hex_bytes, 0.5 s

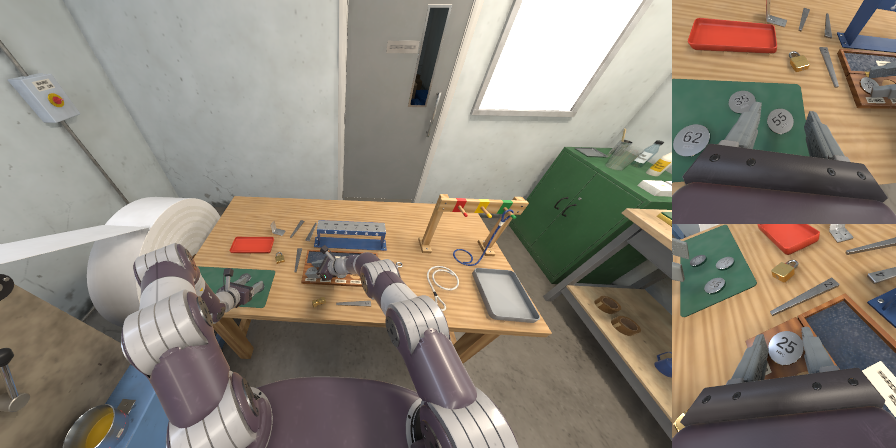R -104 822 580, -75 58 31, 37 0 93, 49. L -335 784 489, 18 60 78, 97 1 -23, 62. Base. Camera 1706, 0 68 73, 100 0 0

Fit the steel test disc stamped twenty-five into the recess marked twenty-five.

8AA7FE7338088098055176FC804A0580080080056C800800800
